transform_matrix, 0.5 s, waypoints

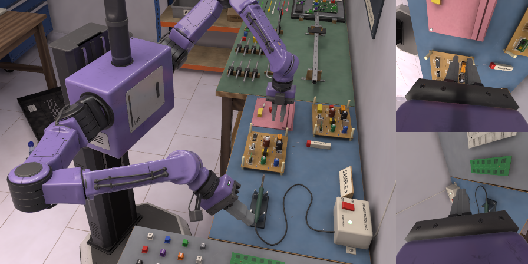R 594 -247 953, 74 21 -64, -62 -17 -77, 0. L 477 291 885, 1 0 -100, 96 26 1, 19. Base. Camera 835 -920 1748, -39 70 -60, 87 49 -1
right matrix: 0.270 -0.620 0.737 0.594 -0.963 -0.172 0.208 -0.247 -0.003 -0.765 -0.643 0.953; gripper: 0.000
left matrix: -0.263 0.965 0.010 0.477 0.965 0.263 0.004 0.291 0.001 0.011 -1.000 0.885; gripper: 0.019
base: 0.000 0.000 0.000

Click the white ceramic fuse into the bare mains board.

right matrix: 0.267 -0.621 0.737 0.594 -0.964 -0.171 0.206 -0.246 -0.002 -0.765 -0.644 0.953
left matrix: -0.238 0.971 0.001 0.379 0.971 0.238 -0.005 0.433 -0.006 0.000 -1.000 0.874; gripper: 0.016
